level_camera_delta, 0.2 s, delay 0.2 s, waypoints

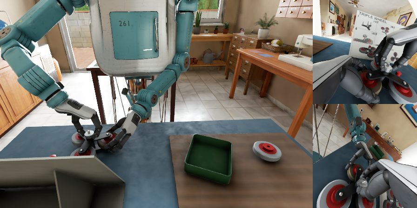R -235 364 457, 0 100 0, 100 0 -8, 22, tips 16 28 124, 24 65 126, 6 66 125. L -175 409 475, -80 57 -21, -25 0 97, 73, tips 15 1 126, 24 -86 126, 7 -88 125. Base. Camera 437, 0 48 88, 100 1 0

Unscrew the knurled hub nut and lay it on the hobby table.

R502498498500405500485t500513496i499492497m500493498 L499501501500500500486t501473501i499513500m500513498 B500501500
